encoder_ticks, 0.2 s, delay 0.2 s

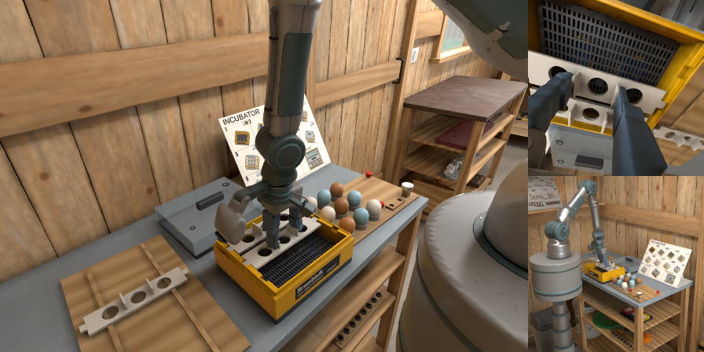R joints -35 46 126 -57 2 73, 395 245 940, 11 4 -99, -33 94 0, 63. Torso joints 375. Base. Camera -115 449 1420, 82 -30 -49, -37 -93 -5
1651,2572,3485,1397,2072,2874,63,375,0,0,2048

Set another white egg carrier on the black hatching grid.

1651,2573,3488,1241,2070,3030,78,375,0,0,2048
